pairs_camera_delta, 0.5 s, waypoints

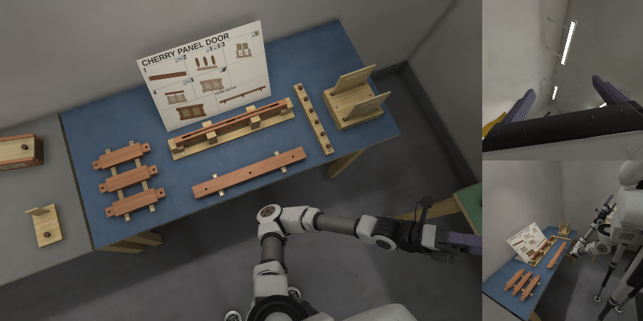R 507 175 690, 64 -3 -77, -73 -34 -59, 110. Base. Camera 1228, 0 -28 -96

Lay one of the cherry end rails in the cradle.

position x=-103 y=-92 z=-71 rotation rx=-7.6 ry=+29.5 rz=-33.0 | base forward=+0 left=+0 turn_left=+0.0
